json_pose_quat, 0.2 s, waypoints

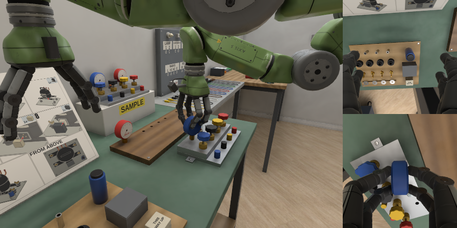R 444 -41 77, 0 0 -100, 95 -31 0, 20, tips 19 -18 146, 18 18 146, -18 18 146, -18 -17 146. L 529 323 193, 0 0 -100, 0 -100 0, 126, tips 18 74 147, 18 -74 147, -18 -74 147, -18 74 147. Base. Camera 156 473 323, 55 -76 -35, -81 -59 0
{"right": {"position": [0.444, -0.041, 0.077], "rotation": [0.001, -0.808, -0.589, 0.000], "gripper": 0.020, "thumb": [0.019, -0.018, 0.146], "index": [0.018, 0.018, 0.146], "middle": [-0.018, 0.018, 0.146], "ring": [-0.018, -0.017, 0.146]}, "left": {"position": [0.529, 0.323, 0.193], "rotation": [0.000, -1.000, 0.000, 0.001], "gripper": 0.126, "thumb": [0.018, 0.074, 0.147], "index": [0.018, -0.074, 0.147], "middle": [-0.018, -0.074, 0.147], "ring": [-0.018, 0.074, 0.147]}, "base": [0.000, 0.000, 0.000]}

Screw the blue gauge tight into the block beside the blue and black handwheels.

{"right": {"position": [0.445, -0.040, 0.077], "rotation": [0.001, -0.828, -0.561, 0.001], "gripper": 0.005, "thumb": [0.019, 0.003, 0.136], "index": [0.018, -0.011, 0.131], "middle": [-0.018, -0.010, 0.132], "ring": [-0.018, 0.011, 0.131]}, "left": {"rotation": [0.000, -1.000, 0.000, 0.002]}}
